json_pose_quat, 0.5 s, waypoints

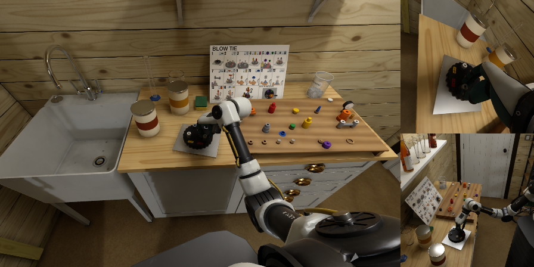R 527 -233 973, 3 4 -100, 82 57 4, 13, tips 15 32 124, 24 62 125, 6 59 125, -10 42 57, -22 42 52. Base. Head -21 48. Camera 65 -32 1548, 62 -24 -75, -36 -93 0
{"arm": {"position": [0.527, -0.233, 0.973], "rotation": [0.003, 0.461, 0.887, 0.022], "gripper": 0.013, "thumb": [0.015, 0.032, 0.124], "index": [0.024, 0.062, 0.125], "middle": [0.006, 0.059, 0.125], "ring": [-0.010, 0.042, 0.057], "little": [-0.022, 0.042, 0.052]}, "base": [0.000, 0.000, 0.000], "head": [-0.367, 0.839]}

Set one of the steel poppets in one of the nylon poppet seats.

{"arm": {"position": [0.521, -0.248, 0.995], "rotation": [0.002, 0.457, 0.889, 0.022], "gripper": 0.024, "thumb": [0.015, 0.028, 0.124], "index": [0.024, 0.067, 0.126], "middle": [0.006, 0.067, 0.125], "ring": [-0.010, 0.041, 0.064], "little": [-0.021, 0.040, 0.057]}}
